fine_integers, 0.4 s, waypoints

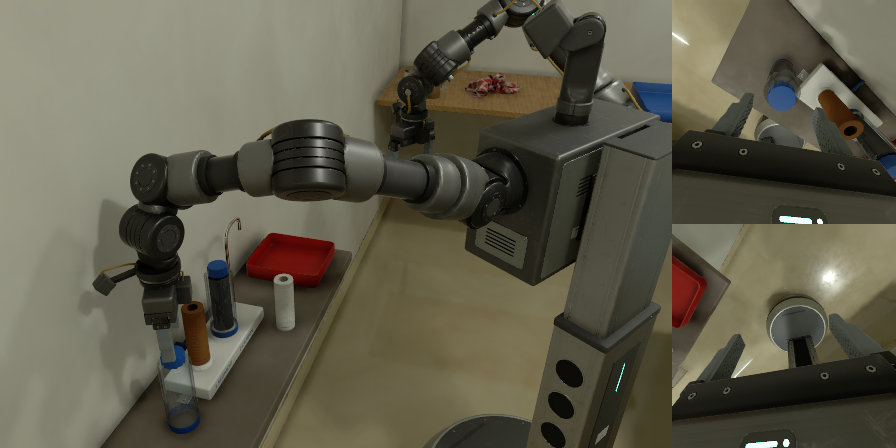R 456 15 234, 0 0 -100, 0 -100 0, 110. L 251 779 198, 0 0 -100, 87 -49 0, 76. Base. Camera -529 1039 854, 68 -54 -49, -62 -79 0
45643,1524,23410,31404,0,-8,11000,25124,77885,19793,27078,15887,28,7640,0,0,0

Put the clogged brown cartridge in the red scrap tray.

45664,1549,23402,31408,1,-10,11000,28456,74817,22071,28014,14268,10,7239,-3,0,-1
